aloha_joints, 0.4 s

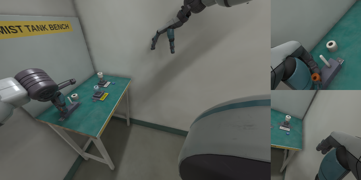R joints 59 138 -38 107 -35 39 158, 517 -658 1104, 0 0 -100, 100 0 0, 119, tips 21 -14 152, 30 130 154, 6 130 155. L joints 125 26 -92 106 52 -84 85, 771 -56 855, 0 0 -100, -100 -5 0, 18, tips 21 -37 153, 30 -75 155, 6 -75 154. Torso joints 289. Base. Camera 232 -65 1251, 52 -60 -61, -75 -66 0
[2.188, 0.452, -1.601, 1.850, 0.915, -1.470, 1.488, 0.15, 0.021, -0.037, 0.153, 0.030, -0.075, 0.155, 0.006, -0.075, 0.154, 1.022, 2.417, -0.660, 1.873, -0.605, 0.681, 2.749, 1.00, 0.021, -0.014, 0.152, 0.030, 0.130, 0.154, 0.006, 0.130, 0.155, 0.289, 0.000, 0.000, 0.000]

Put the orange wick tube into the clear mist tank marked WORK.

[2.219, 0.453, -1.596, 1.851, 0.947, -1.478, 1.482, 0.03, 0.022, -0.047, 0.151, 0.030, -0.067, 0.153, 0.006, -0.073, 0.153, 1.023, 2.417, -0.660, 1.872, -0.605, 0.682, 2.749, 1.00, 0.021, -0.014, 0.152, 0.030, 0.130, 0.154, 0.006, 0.130, 0.155, 0.288, 0.000, 0.000, 0.000]
